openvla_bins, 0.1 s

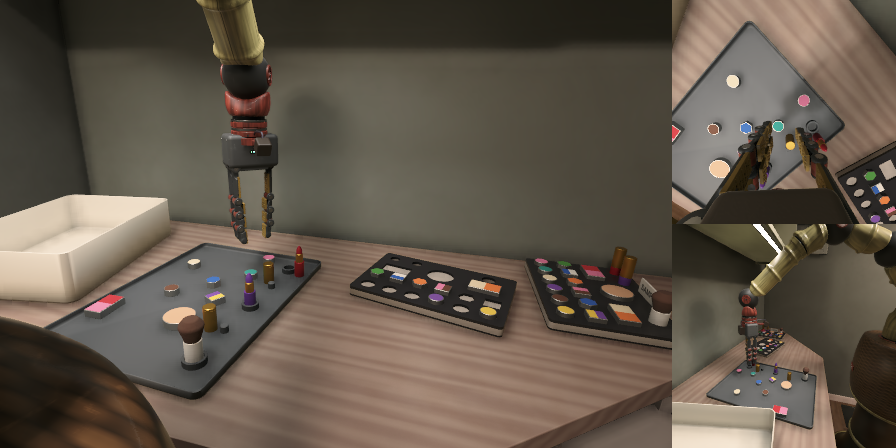R -159 8 766, -2 95 31, 87 -13 47, 37. Base. Camera 350, 2 -95 -31

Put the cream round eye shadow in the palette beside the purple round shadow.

107 130 133 128 136 131 72 128 128 128
